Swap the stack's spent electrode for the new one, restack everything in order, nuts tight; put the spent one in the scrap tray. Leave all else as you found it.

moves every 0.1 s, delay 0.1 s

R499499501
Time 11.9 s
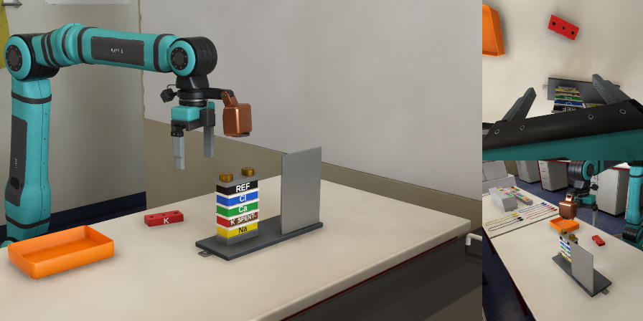C517 R474603582500600500547500588110

R501496500500506500500
R502493498500515500500
R506487495500531500500
R508481491500547500500
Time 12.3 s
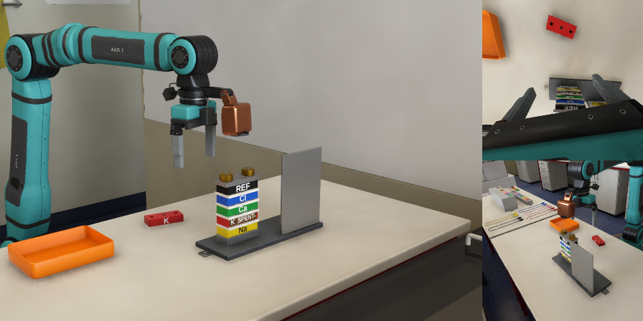C517 R475601581500600500555500583110

R511476489500559500500
R512473488500565500488
R512475488500567500500
R512479487500568500482
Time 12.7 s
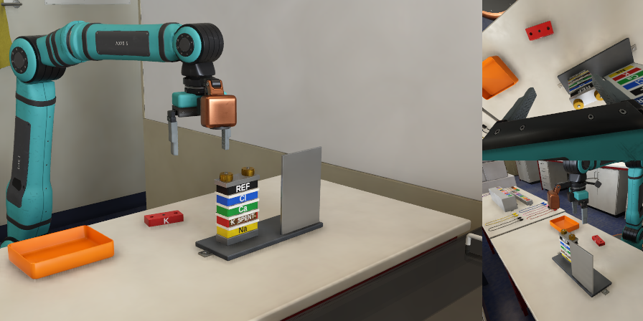C517 R478594578500600500594500533099

R512484487500568500500
R512488487500568500492
R513493488500568501500
R513496488500568501491
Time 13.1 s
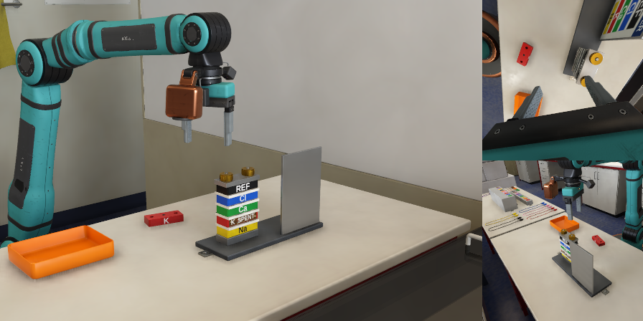C517 R483589573501600500590500457083

R513501488500568501500
R512504487500568500492
R512506487500568500500
R512508487500568500480
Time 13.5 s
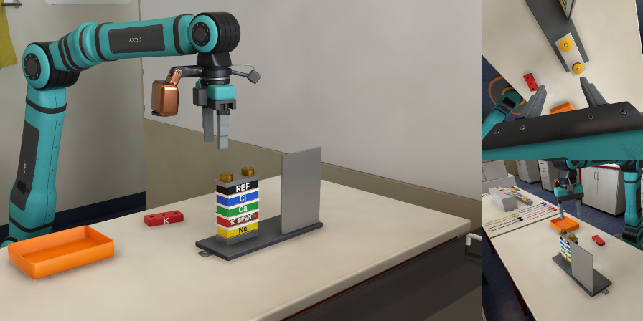C517 R487590569500600500534500406066

R511508489500561500500
R509507492500550500500
R506504495500533500500
R503502498500518500500
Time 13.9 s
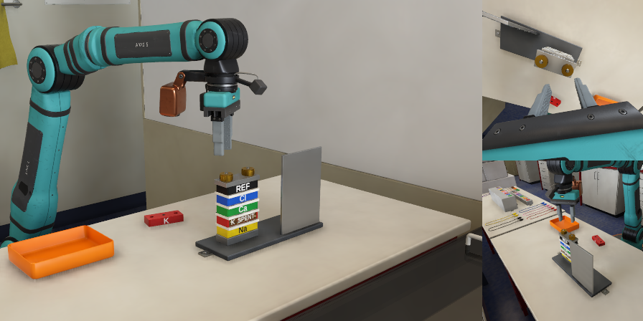C517 R491593565500600500468500405046

hold
R499499501
hold
hold
hold
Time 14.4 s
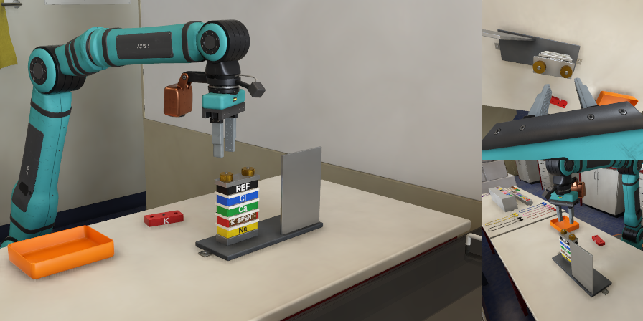C517 R491593565500600500459500409046

hold
hold
R499498502
R499497502
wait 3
R499500500
R500504498
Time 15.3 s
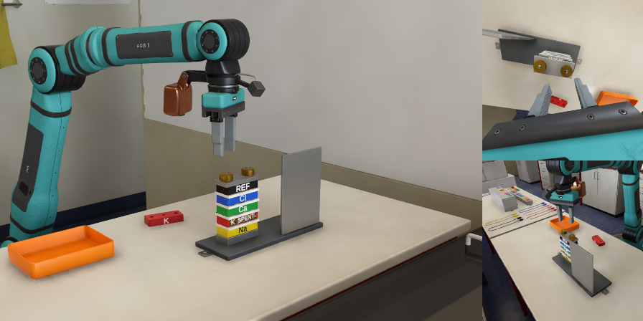C517 R491593565500600500459500409046

R500510496
R502521492500501500500
R503530490
R502531492
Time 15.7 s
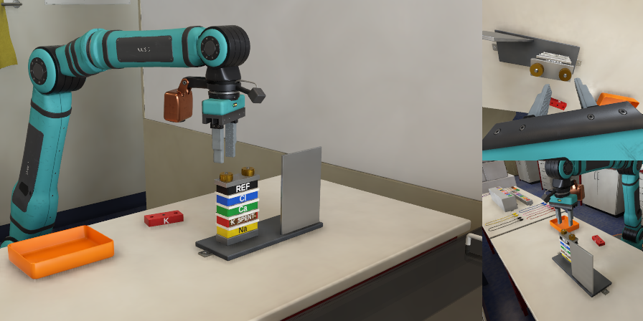C517 R492597563500600500458500409046

R501525496
R499514500
hold
hold
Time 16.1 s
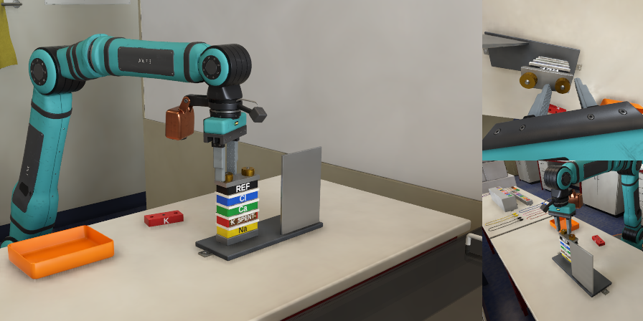C517 R492605561500600500458500409046

hold
R500498501500500500460
R500498501500500500460
R500498501500500500463
hold
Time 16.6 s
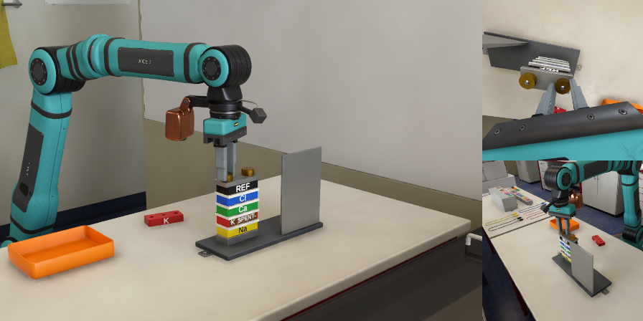C517 R492605561500600500458500409026

hold
hold
R499499501500477500500
R499499501500454500500
R499499501500434500500
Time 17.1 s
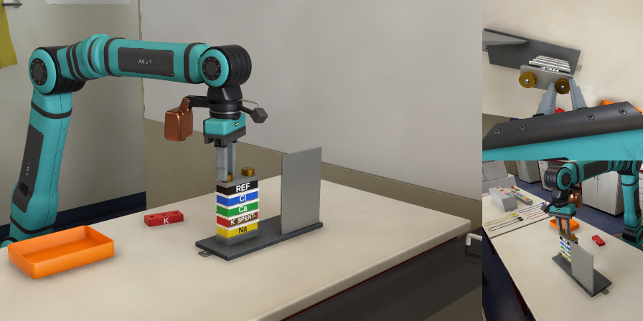C517 R492605561500600500468500405026

R499498501500428500500
R499498501500427500500
R499499501500427499500
R499499501500427499500
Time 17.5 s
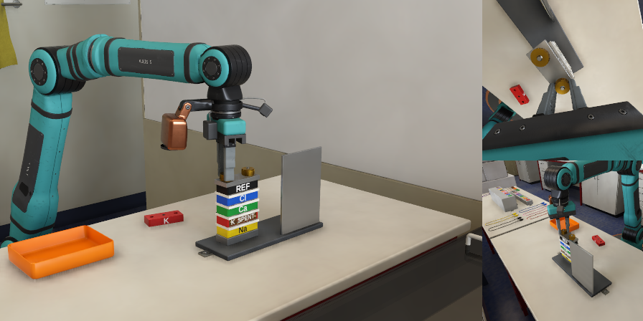C517 R492605561500600500546500411026

R499498501500427500500
R499498501500427500500
R500498501500427500500
R500498501500427500500
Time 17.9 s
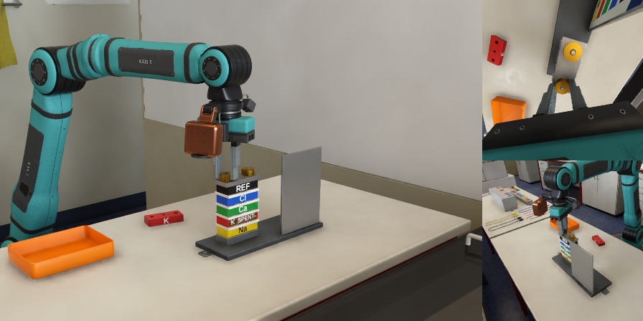C517 R492605561500600500597500475026

R500498501500427500500
R500498502500427500500
R499498502500427500500
R499498502500427500500
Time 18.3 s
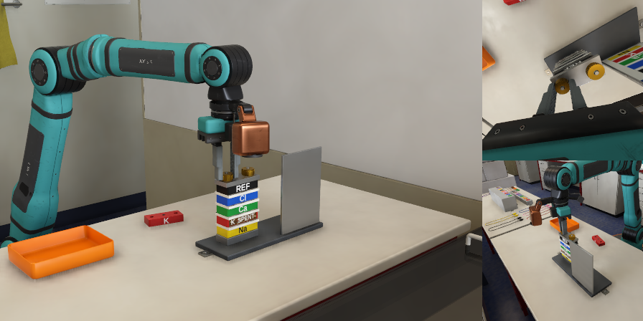C517 R493605561500600500584500555026

R499498502500427500500
R499498502500427500500
R499498502500427500500
R499498502500427500500
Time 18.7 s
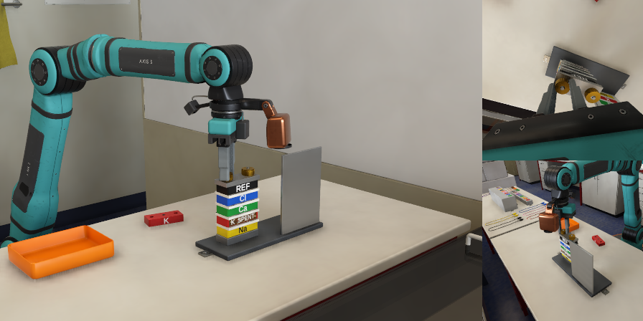C517 R493605561500600500516500599026

R499498502501427500500
R499498502501427500500
R498498502500427500500
R498498502500427500500
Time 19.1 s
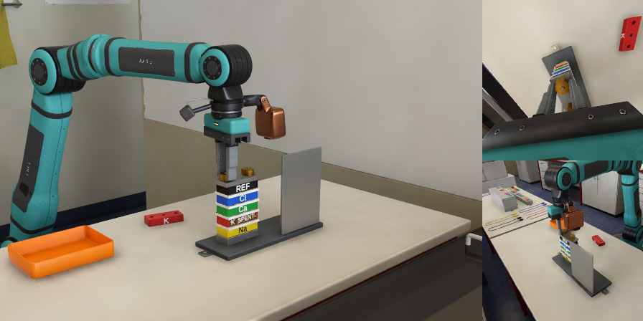C517 R493605561500600500437500578026

R498498502500427500500
R498498501500427500500
R498498501500427500500
R498498501500427500500
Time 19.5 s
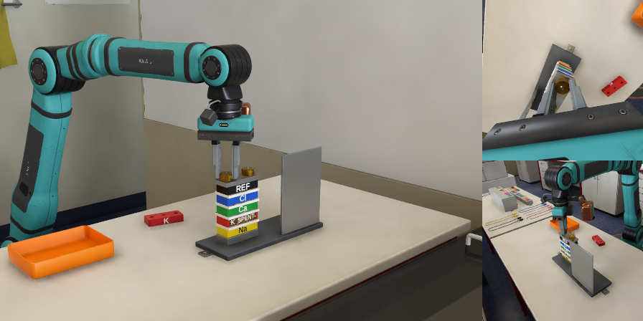C517 R492605561500600500400500506026

R498499501500431500500
R498499501500450500500
hold
R499499501500490500500
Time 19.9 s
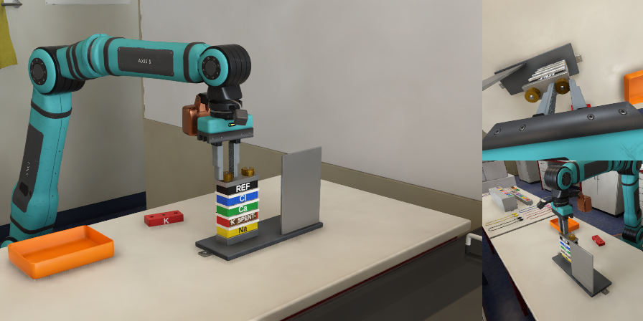C517 R492605561500600500421500439026

hold
hold
hold
R499499501500524500510
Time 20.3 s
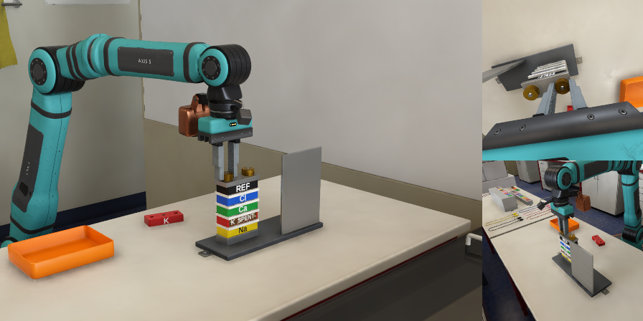C517 R492605561500600500424500435026

R499499501500547500500
R500499500500566500500
R500498500500572500500
R500499500500573500500
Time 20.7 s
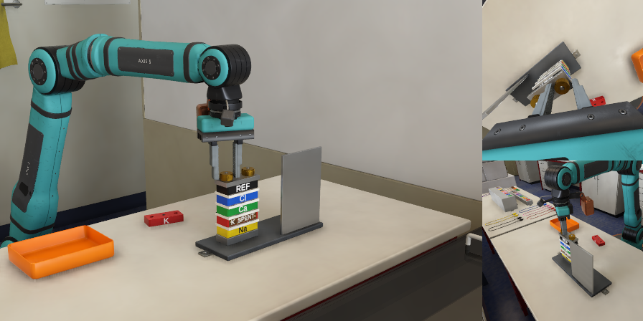C517 R492605561500600500402500480036

R499499501500573500500
R499499501500573500500
R499498501500573500500
R500498501500573499500
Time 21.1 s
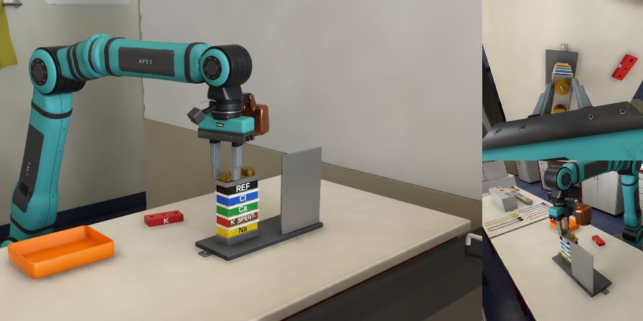C517 R492605561499600500419500559036

R500499501500573499500
R499499501500573499500
R499499501500573500500
R499498501500573500500
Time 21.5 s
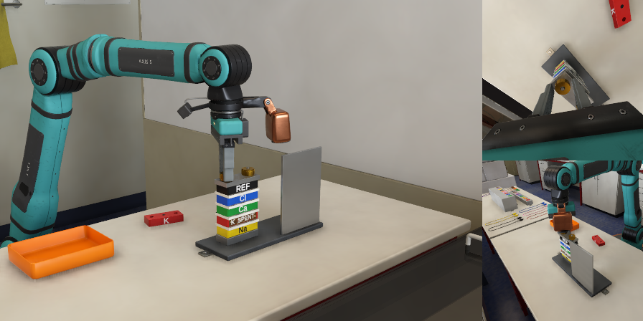C517 R492605561500600501490499599036

R499498501500573500500
R499499501499573500500
R499499501499573501500
R500499501500573501500
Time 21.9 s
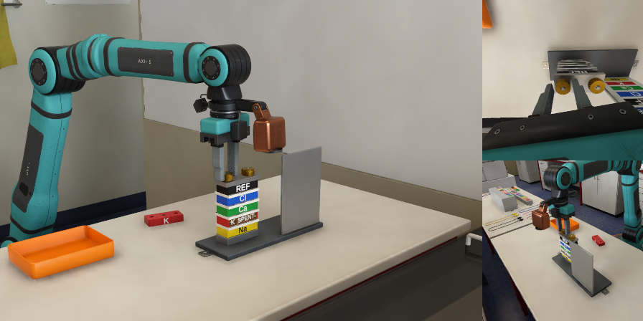C517 R492605561500600500567500574036

R500498501500573500500
R500498501500573500500
R499498501499573500500
R499499501500573500500
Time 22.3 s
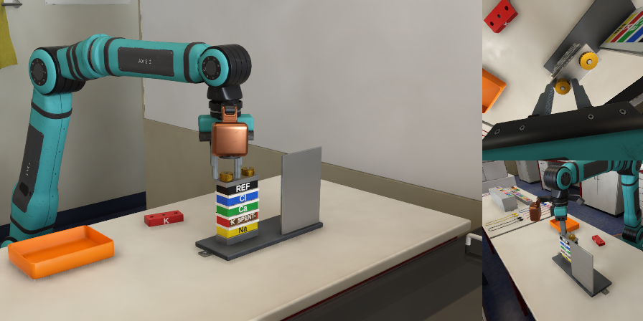C517 R492605561500600500600500500036

R500499501500573500500
R500499501500573500500
R500499501500573501500
R499499501500573501500
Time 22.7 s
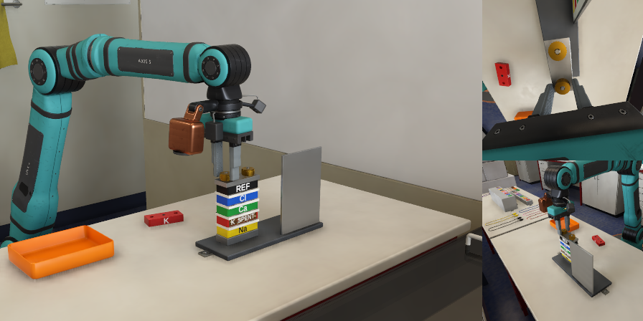C517 R492605561501600500567500426036

R499499501500573500500
R499498501500573500500
R499498501500565500464
R500498501501527500500
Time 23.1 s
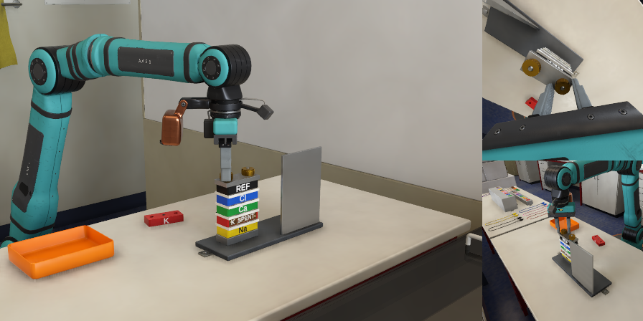C517 R492605561500600500490500400036

R500499501501482500500
R500499501500446500500
R500499501500431500500
R500499501500426500500
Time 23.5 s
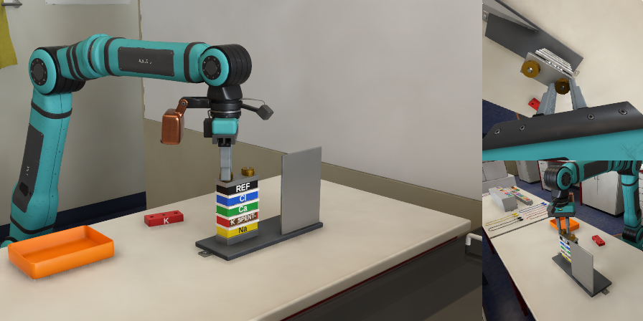C517 R492605561500600500505500400026

R500499501500426500500
R499499501500426500500
R499499501500427500500
R499499501500427500500
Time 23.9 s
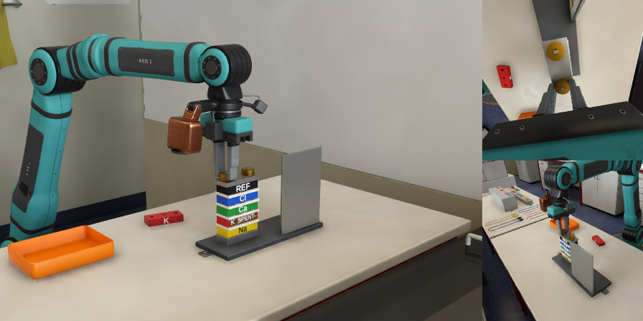C517 R492605561500600500578500438026

R499499501500427500500
R499499502500427500500
R499499502500427500500
R499499502500427500500
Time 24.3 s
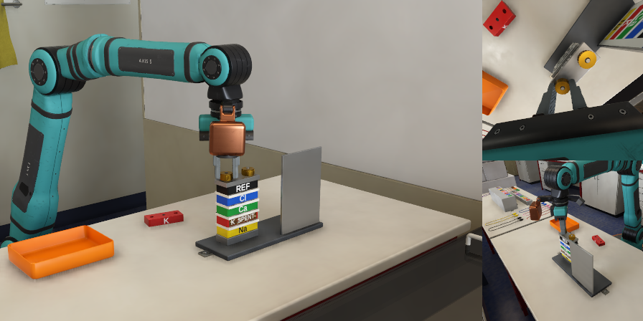C517 R492605561500600500599500516026

R499499502500427500500
R499499501500427500500
R499499501500427500500
R499499501500427500500
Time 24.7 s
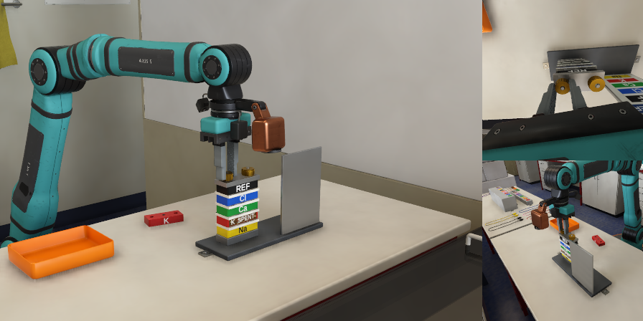C517 R493605561500600500554500584026

R499499501500427500500
R499499501500427500500
R499499501500427500500
R499499501500427500500
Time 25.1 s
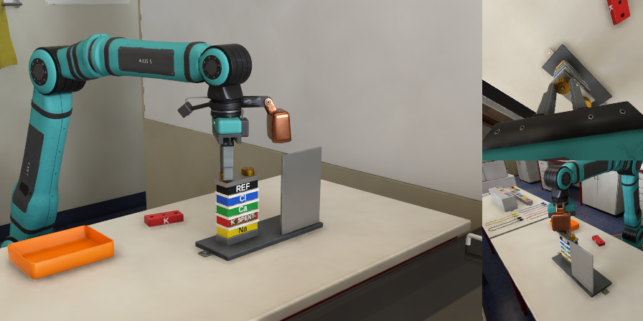C517 R493605561500600500474500597026

R499499501500427500500
R499499501500427500500
R499499501500427500500
R499499501500427500500
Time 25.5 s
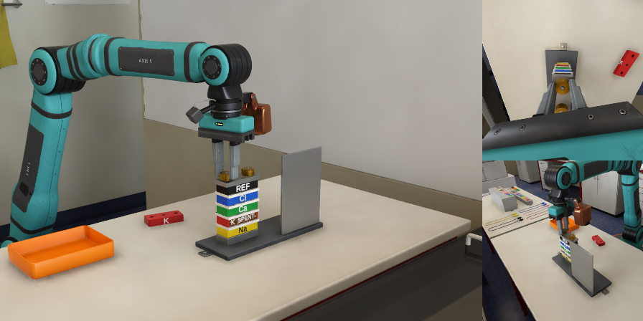C517 R492605561500600500411500546026

R499499501500427500500
R499499501500427500500
R499499501500430500500
R499499501500450500500
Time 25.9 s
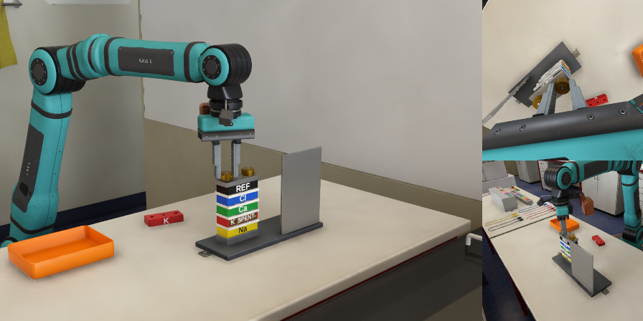C517 R492605561500600500406500465026

R499499501500472500500
hold
hold
hold
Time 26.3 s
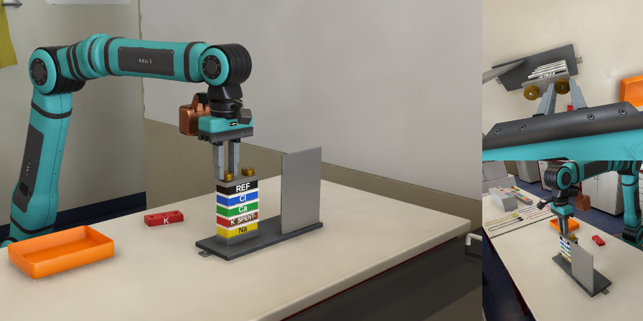C517 R492605561500600500424500435026

hold
R499499501500523500510
R499499501500547500500
R499499501500566500500
R500498501500572500500
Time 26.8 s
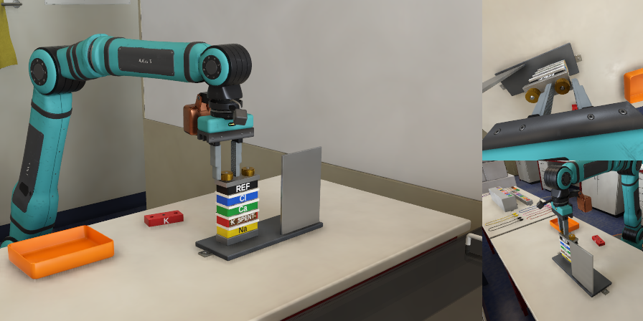C517 R492605561500600500412500452036

R500498501500573500500
R500499501500573500500
R499499501500573500500
R499499501500573500500
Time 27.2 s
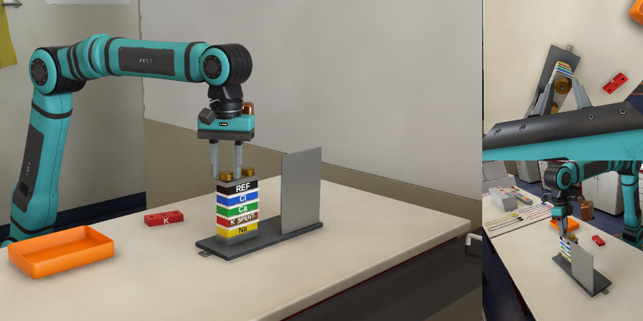C517 R492605561500600500405499532036

R499499501500573500500
R499499501499573500500
R499499501499573500500
R499498501499573500500
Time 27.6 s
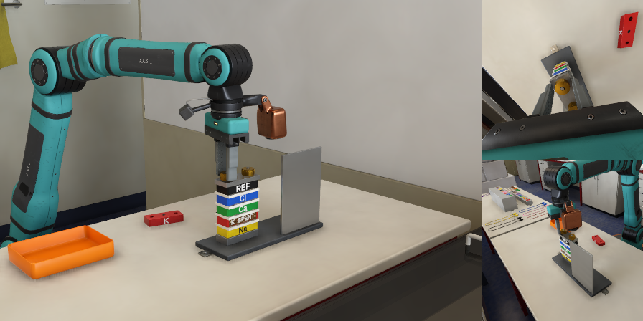C517 R492605561499600501460499592036

R500498501499573500500
R500498501500573500500
R500499501500573500500
R499499501499573500500
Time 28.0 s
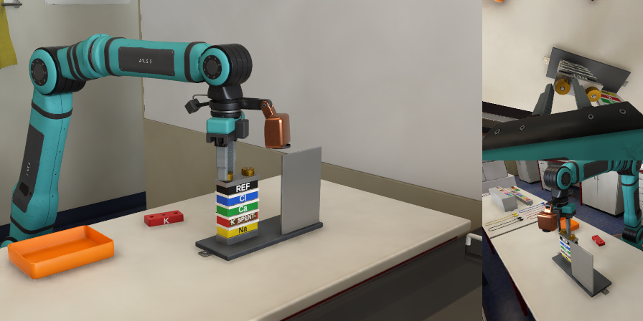C517 R492605561499600500541500591036

R499499501499573500500
R499498501499573500500
R499498501500573500500
R499498501500573500500
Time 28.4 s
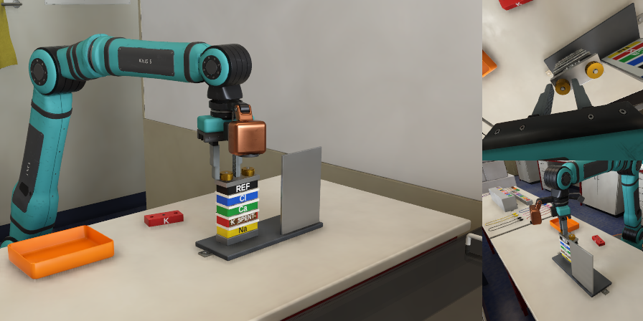C517 R492605561500600500595500531036

R500499501500573500500
R500499501500573501500
R500499501500573501500
R499499501500573501500
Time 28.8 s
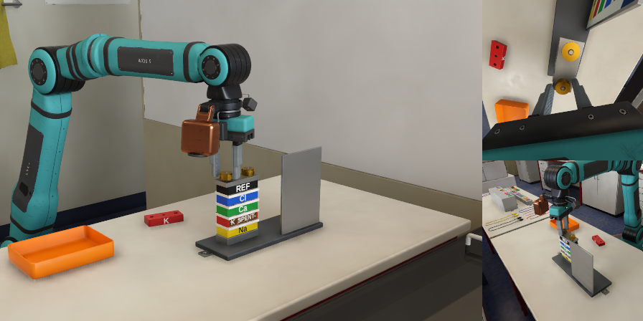C517 R492605561500600500587500450036

R499499501500573500500
R499498501500573500500
R500498501500573500500
R500498501500565500464
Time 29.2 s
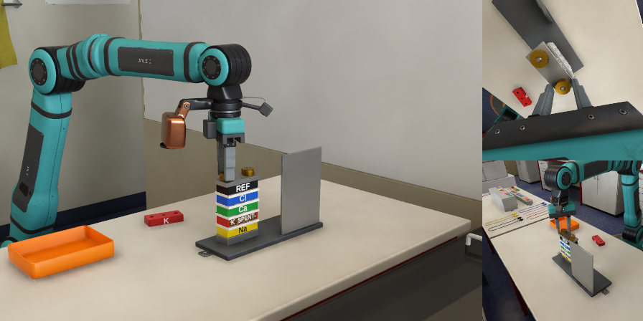C517 R492605561500600500521500402036

R500499501500527500500
R499499501500482500500
R499499501500446500500
R499499501500431500500
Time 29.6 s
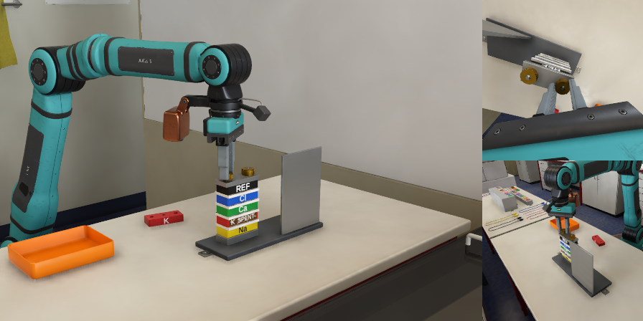C517 R492605561500600500478500402025

R499499501500427500500
R499499501500427500500
R499499501500427500500
R499499501500427500500
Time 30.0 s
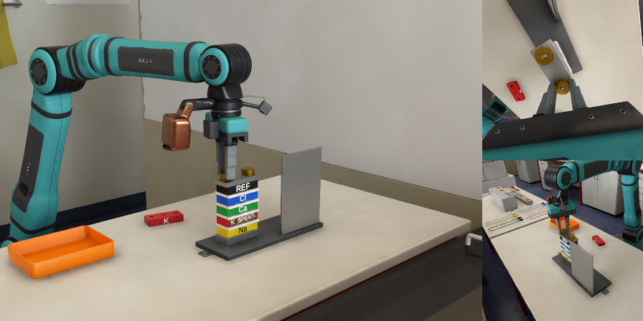C517 R492605561500600500555500416025

R499499501500427500500
R499499501500427500500
R499499501500427500500
R499499501500427500500
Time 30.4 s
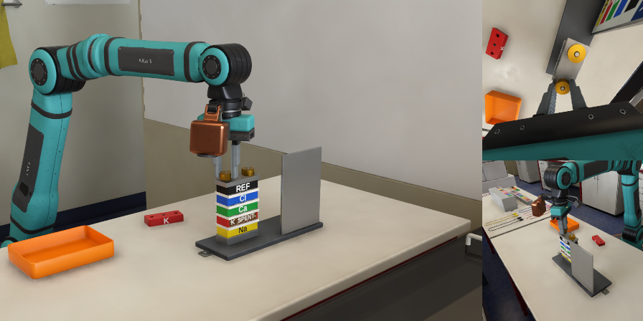C517 R492605561500600500599500484025

R499499501500427500500
R499499501500427500500
R499499501500427500500
R499499501500426500500
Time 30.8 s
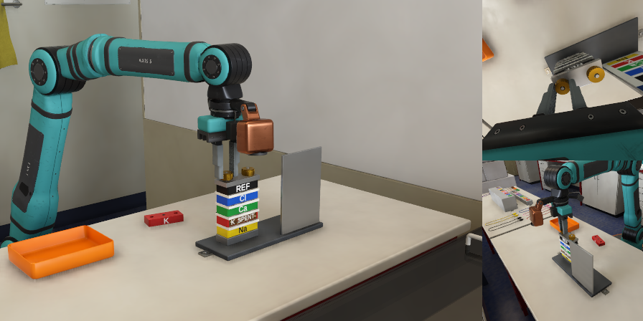C517 R492605561500600500578500563025

R499499501500426500500
R499499501500427500500
R499499501500427500500
R499499501500427500500
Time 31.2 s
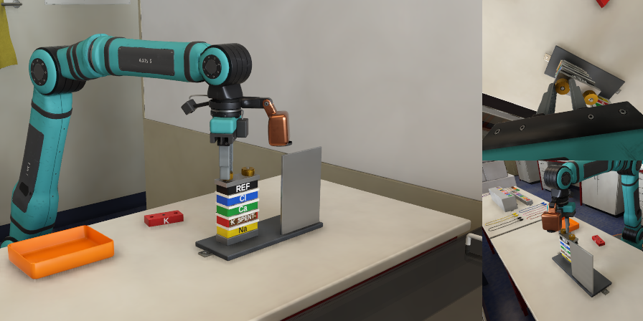C517 R492605561500600500505500600025

R499499501500427500500
R499499501500427500500
R499499501500427500500
R499499501500427500500
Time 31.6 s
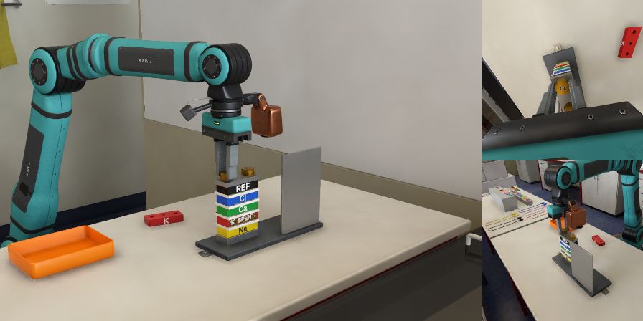C517 R492605561500600500429500571025

R499499501500427500500
R499499501500427500500
R499499501500427500500
R499499501500431500500
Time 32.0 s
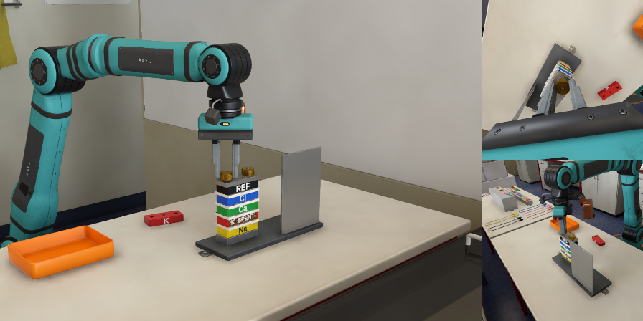C517 R492605561500600500400500495025

R499499501500450500500
R499499501500472500500
hold
hold
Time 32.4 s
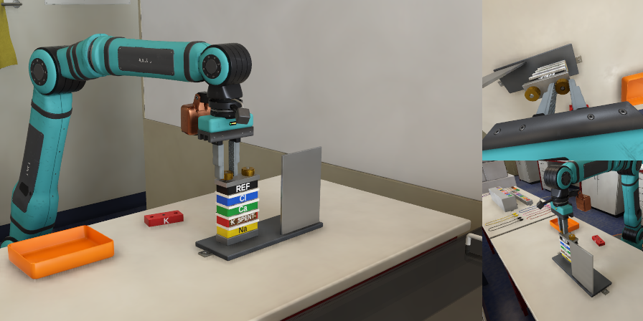C517 R492605561500600500422500437025

hold
hold
R499499501500524500511
R499499501500547500500
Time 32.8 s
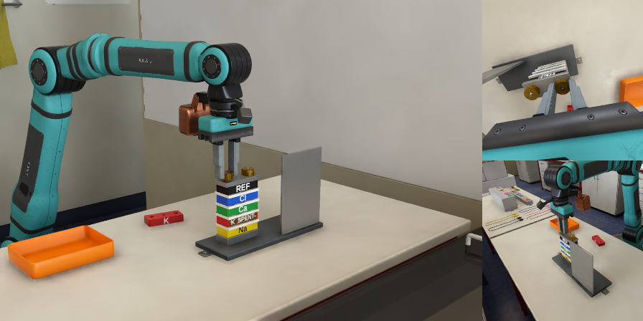C517 R492605561500600500423500436027

R499499501500566500500
R499498501500571500500
R499498501500573500500
R500498501500573500500
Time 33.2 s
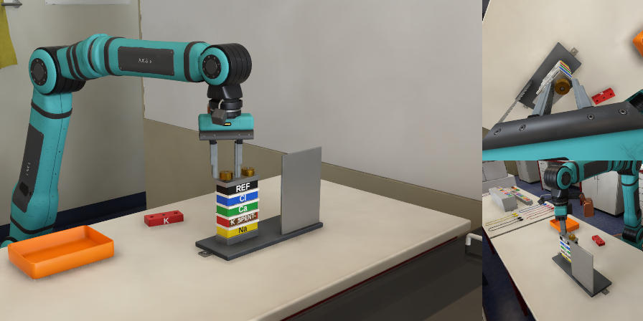C517 R492605561500600500400500501036

R500499501500573500500
R500499501500573500500
R499499501500573500500
R499499501500573500500
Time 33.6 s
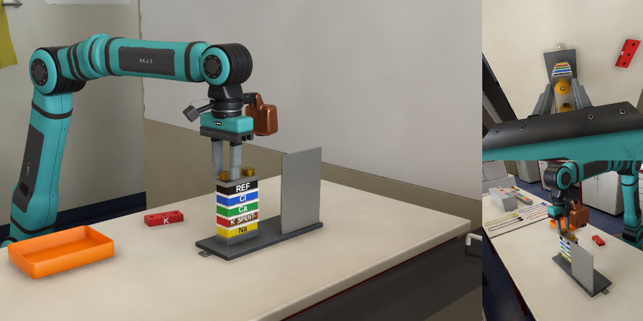C517 R492605561499600500433499575036

R499499501499573500500
R499499501499573500500
R499499501499573500500
R499498501499573500500
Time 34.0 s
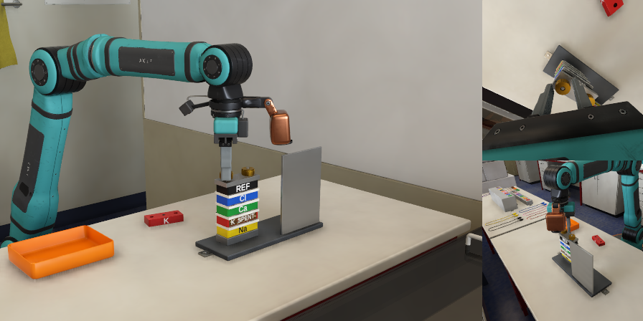C517 R492605561499600500511500599036

R500498501500573500500
R500498501500573500500
R500499501500573500500
R499499501499573500500
